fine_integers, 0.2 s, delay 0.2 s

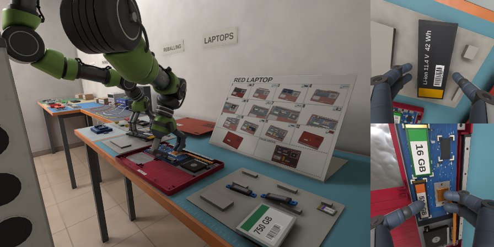R 318 -50 812, 21 1 -98, 98 2 21, 32, tips 0 -22 126, 12 28 131, -12 27 130. L 370 240 843, -2 -1 -100, 98 19 -2, 79, tips 0 49 146, 12 -47 147, -12 -48 147. Base. Camera -71 -600 1089, 62 75 -24, 76 -65 -5
31794,-5008,81227,20886,21371,2335,3230,0,-2169,12560,1151,2792,13078,-1152,2749,13029,37010,23957,84330,-19952,-24158,277,7950,0,4900,14557,1152,-4736,14675,-1151,-4784,14681,0,0,0

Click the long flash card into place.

32213,-5080,82955,20831,21273,2442,5824,0,-4669,13560,1151,2835,13084,-1151,2848,13073,37211,23960,84291,-19940,-24144,303,7963,0,4878,14585,1152,-4773,14674,-1151,-4821,14679,1,-2,2
